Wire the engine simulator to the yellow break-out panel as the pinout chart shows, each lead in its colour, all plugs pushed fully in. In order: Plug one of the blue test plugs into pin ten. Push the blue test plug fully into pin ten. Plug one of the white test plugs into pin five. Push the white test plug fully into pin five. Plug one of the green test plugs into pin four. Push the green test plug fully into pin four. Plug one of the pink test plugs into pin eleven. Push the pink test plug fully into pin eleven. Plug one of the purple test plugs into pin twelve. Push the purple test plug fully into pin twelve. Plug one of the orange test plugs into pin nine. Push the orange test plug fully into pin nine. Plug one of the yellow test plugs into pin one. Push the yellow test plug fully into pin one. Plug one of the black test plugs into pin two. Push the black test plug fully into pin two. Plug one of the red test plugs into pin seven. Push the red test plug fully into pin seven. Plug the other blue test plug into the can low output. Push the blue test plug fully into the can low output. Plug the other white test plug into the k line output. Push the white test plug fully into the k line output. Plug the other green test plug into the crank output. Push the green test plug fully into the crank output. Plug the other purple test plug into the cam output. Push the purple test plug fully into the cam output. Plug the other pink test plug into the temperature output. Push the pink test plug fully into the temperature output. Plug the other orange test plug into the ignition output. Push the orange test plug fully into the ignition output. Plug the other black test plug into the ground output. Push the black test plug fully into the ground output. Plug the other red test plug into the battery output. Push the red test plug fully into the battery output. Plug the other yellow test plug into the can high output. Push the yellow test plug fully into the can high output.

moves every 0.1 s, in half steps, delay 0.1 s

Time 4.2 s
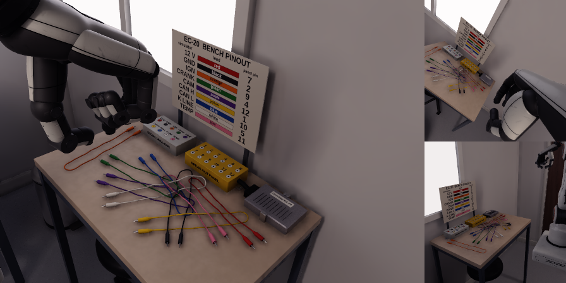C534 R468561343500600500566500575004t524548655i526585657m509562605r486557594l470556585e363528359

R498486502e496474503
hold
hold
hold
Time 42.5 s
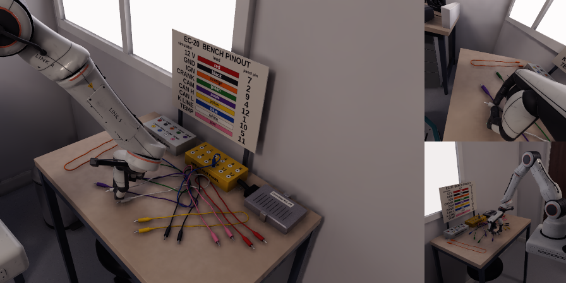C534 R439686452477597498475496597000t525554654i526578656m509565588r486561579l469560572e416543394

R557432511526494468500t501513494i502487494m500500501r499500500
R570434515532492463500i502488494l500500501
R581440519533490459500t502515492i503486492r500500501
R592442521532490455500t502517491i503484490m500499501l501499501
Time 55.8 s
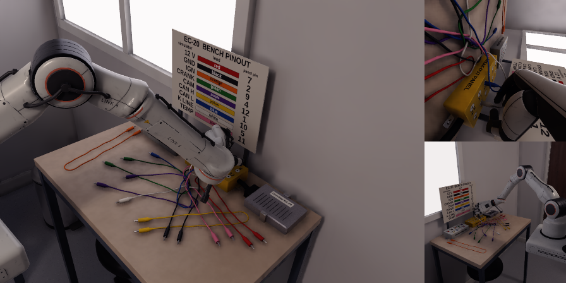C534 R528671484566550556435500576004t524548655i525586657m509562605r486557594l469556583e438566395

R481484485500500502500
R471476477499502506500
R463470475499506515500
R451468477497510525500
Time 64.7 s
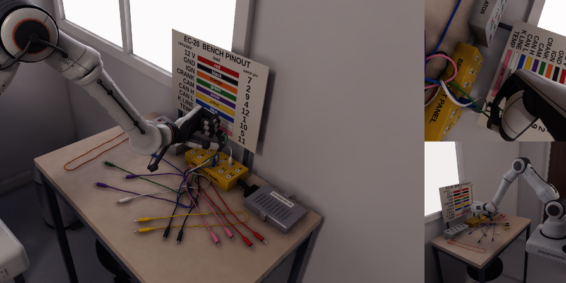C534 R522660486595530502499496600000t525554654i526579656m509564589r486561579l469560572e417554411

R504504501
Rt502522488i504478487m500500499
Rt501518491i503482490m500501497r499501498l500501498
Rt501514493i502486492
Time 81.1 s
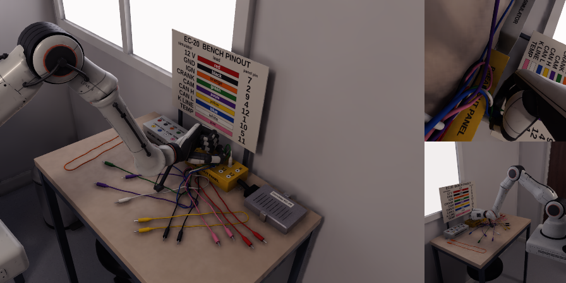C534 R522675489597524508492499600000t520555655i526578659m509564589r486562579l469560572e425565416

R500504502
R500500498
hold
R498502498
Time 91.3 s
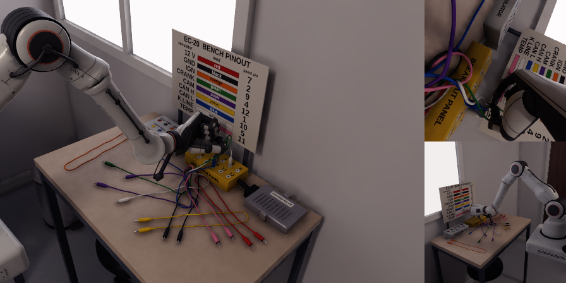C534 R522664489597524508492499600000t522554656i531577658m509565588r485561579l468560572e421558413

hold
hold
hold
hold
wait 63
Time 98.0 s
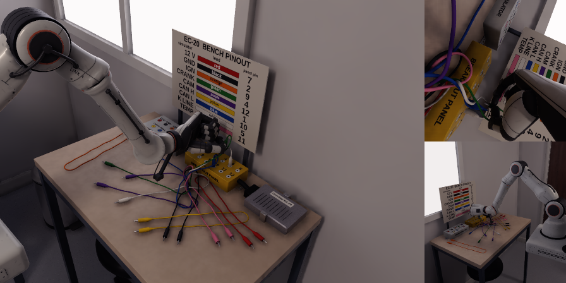C534 R522664489597524508492499600000t522554656i531577658m509565588r485561579l468560572e421558413

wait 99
R498492498
R498484498
R497472496502500502500
R495462495505500503500
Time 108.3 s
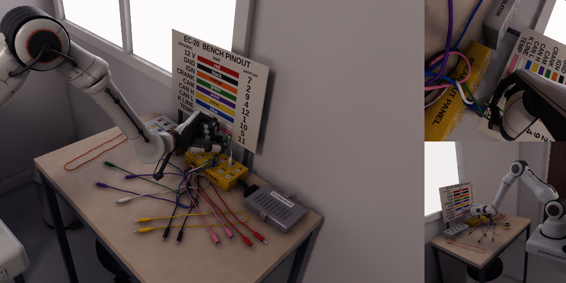C534 R522662489597524508492499600000t522554656i531577658m509565588r485561579l468560572e419556412

R488456490510498510500
R477456486516494519500t504516492i499485491
R463464487522492528500
R447480490525490536500t504519490i497483489
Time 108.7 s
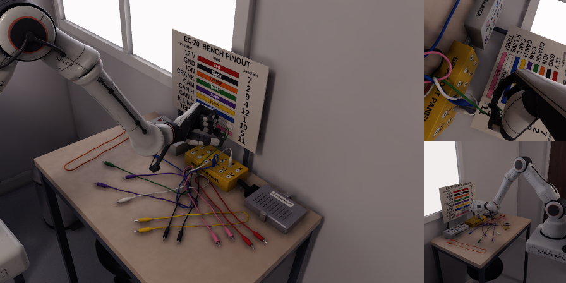C534 R519655487594531512490491599000t523554656i532577658m509565588r485561579l468560572e416550407

R435498498523488544500t505522488i495483489
R425512504520486551500t506524486i497480487
R420520509516486552500t507526484i503475482
R417524512513488555500t508529482i507473479
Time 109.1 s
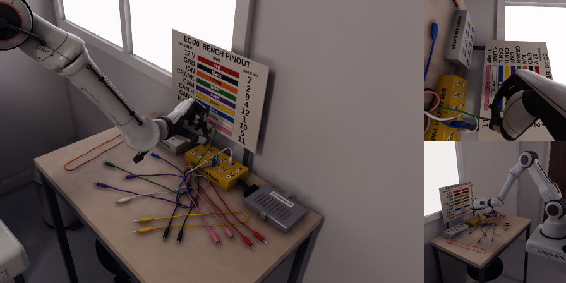C534 R505655488579555527488472595000t521554656i526578659m509565588r485561579l468560572e411543400

R413526513507490556500i506473480
R411528513503492557500
R407530514499494557500
R403534515495494556500
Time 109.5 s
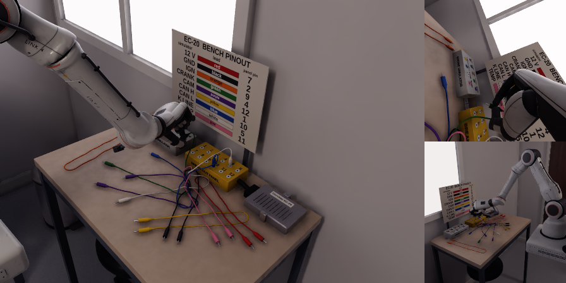C534 R485662491549580535495463593000t521554656i526578659m509565588r485561579l468560572e408540398

R397538514490496555500
R394542512486498552500
R396542512481498549500
R399544513478500545500
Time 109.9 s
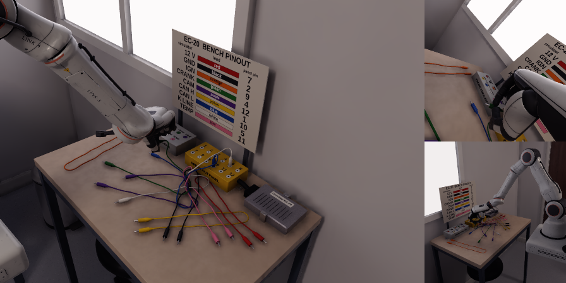C534 R459672494510596528507472596000t521554656i526578659m509565588r485561579l468560572e406540401

R413546513477502539500
R427550510476504533500
R454548507480504524500
R470546504485504519500
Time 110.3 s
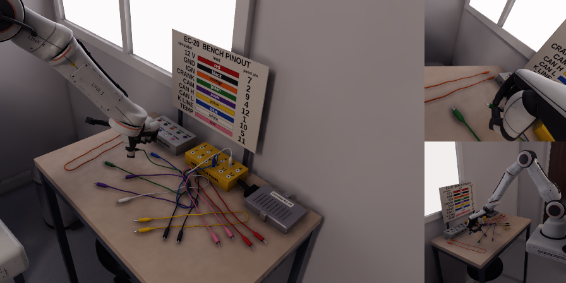C534 R440683495484598510514492599000t521554656i526578659m509565588r485561579l468560572e406544409

R488538500490504512500
R496528499495502507500t507527484i506474481
R500518498
R500510498t506523487i505477484
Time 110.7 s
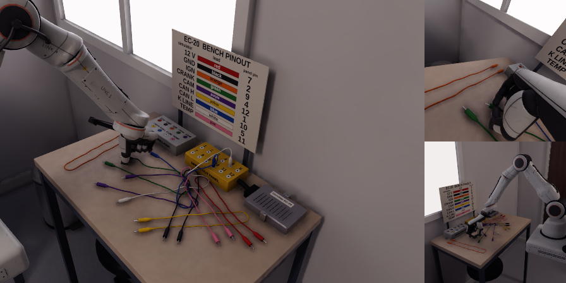C534 R437691496476597504517500599000t521554656i526578659m509565588r485561579l468560572e409549413

R500508498t506519490i504481487m500500498r500501498l500501499
R500510498t504513494i503487492
R500510498t501505498i500495498m500501500r500500499l501500500
Rt499500501i499501501m500500502r500499501l501499501
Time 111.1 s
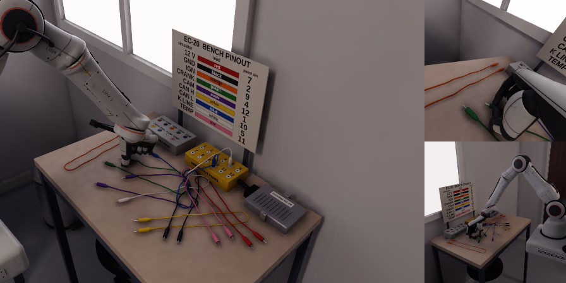C534 R437692496476597505517499599000t521554655i527577658m509565587r486562577l468560571e410549413

Rt499499501i499502501
Rt500498500i500502500
Rt500497500i500503500
Rt500494500i499507500m500499502r500499502l500499502
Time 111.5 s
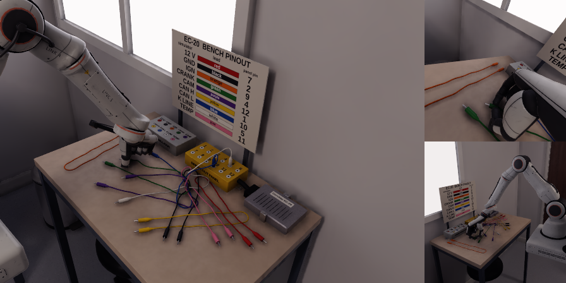C534 R437693496476597505517499599000t521552655i526579658m509565589r486561579l468559572e410550413

Rt502492500i499509499m500499508r500499505l500499504
Rt503492500m500499508r500498505l502497508
Rt503494501m500500509r500498509l501499505
Rt502497501i499502500m500500503r500500506l502497505
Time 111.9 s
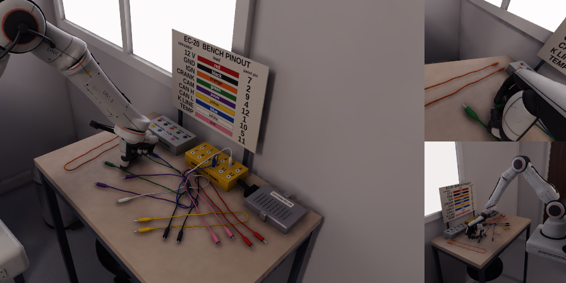C534 R437693496476597504517500599008t524545654i525587656m509563597r486559584l469557578e410550413

Rt501503500i500500499m500499507r500499508l501499506
Rt501509498i501495498m500499503r500499503l501500503
Rt501515495i502488495m500499499r500500498l501501498
Rt502519492i503483492m500500495r500500496
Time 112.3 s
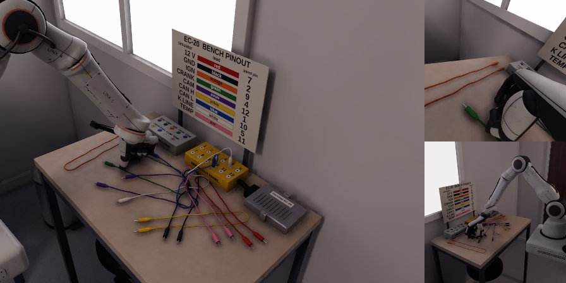C534 R437693496476597504517500599005t525548653i525586655m509562603r486558592l470556583e410550413

Rt501514494m500500495r500500496l501501496
Rt498490505i498508505m500500503r500500503l500500503
Rm499502505r500498504
Rt499490504m499502505r500499504l500500502
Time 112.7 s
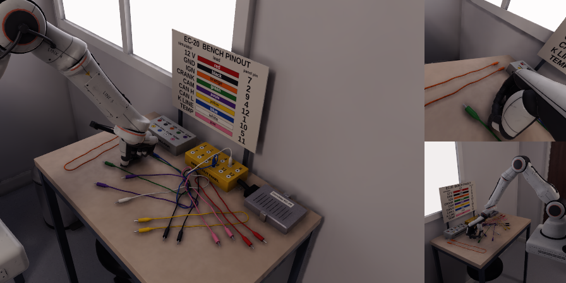C534 R437693496476597504517500599000t525558651i527577652m509562599r486558589l470556580e410550414

Rm500500503r500500502l500500502
R500496498t500497502
R500488498i500501501
R502476498t500498501m500499501
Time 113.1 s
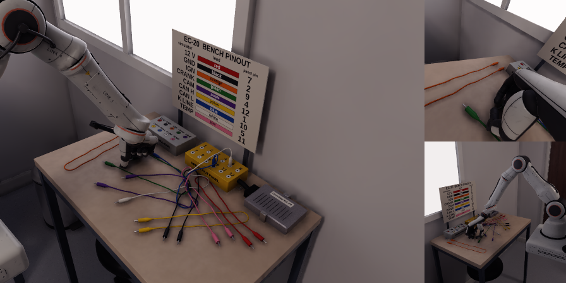C534 R437693496476597504517500599004t524548655i525585657m509562605r486557593l469556584e410549413

R506462497
R509456496t500501499
R511456496
R511462496
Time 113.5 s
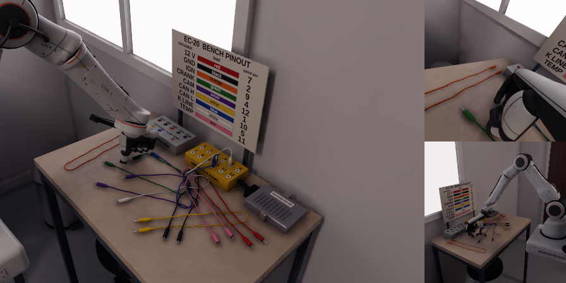C534 R439685495476597505517499599004t524548655i525585657m509562605r486557594l469556584e407545409

R509472496
R506484497
hold
hold
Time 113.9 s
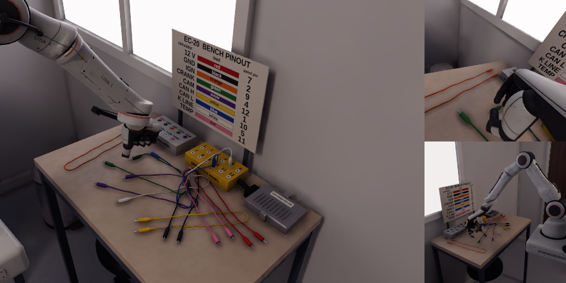C534 R441680495476597505517499599004t524548655i525585657m509562605r486557594l469556584e406544408

hold
hold
R500498502500494500500
R503498504500486500500
R508498509498474502500
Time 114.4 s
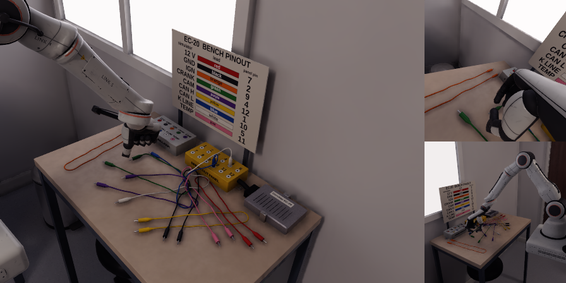C534 R441680495476597504514500599004t524548655i525585657m509562605r486557594l469556584e407545408

R512498512499462504500
R515498515499452504500
R516498517499446506500
R516498519499446506500
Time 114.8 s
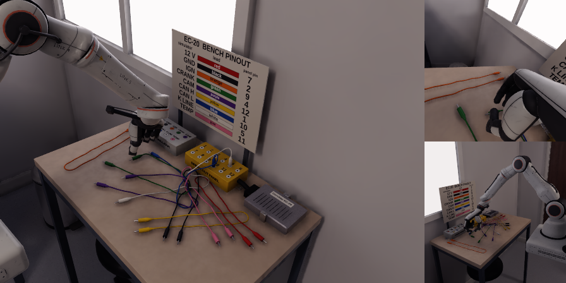C534 R443680498474597495483501598004t524548655i525585657m509562605r486557594l469556584e415555415

R516500517499446506500
R513500516499450504500
R511500514499458504500
R506498509499470504500
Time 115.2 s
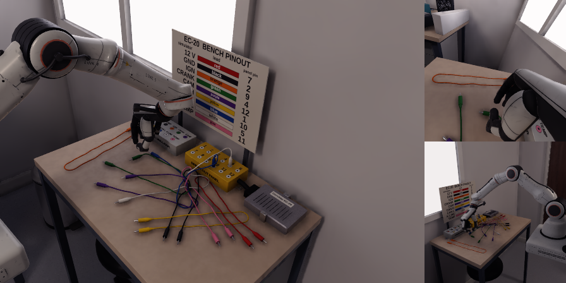C534 R446680501475596485450501586004t524548655i525585657m509562605r486557594l469556584e421567422

R503498506498482502500
R502498502500492502500
hold
hold
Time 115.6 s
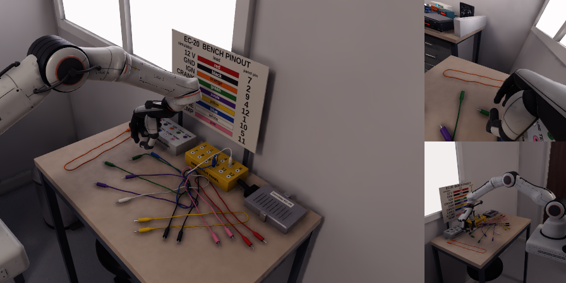C534 R448680503476595480436501577004t524548655i525585657m509562605r486557594l469556584e424576426

hold
R497508496
R495520495
R492534491500498500500
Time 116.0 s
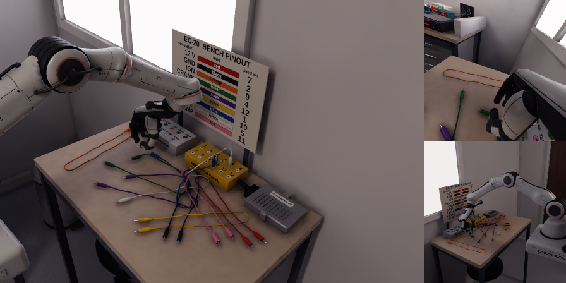C534 R447680503476595480436500577004t524548655i525585657m509562605r486557594l469556584e424576426

R492542489
R492540489502498500500
R492532491
R495520493
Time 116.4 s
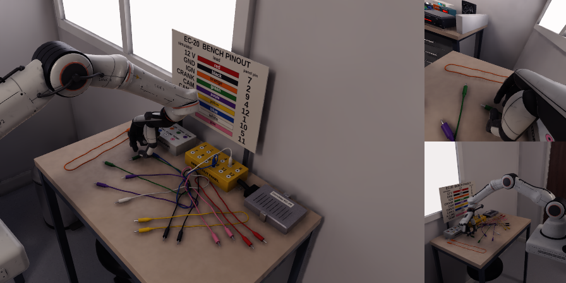C534 R446689501476595480435500576004t524548655i525585657m509562605r486557594l469556584e425579427

R497512494
R497508496
R500508498
hold
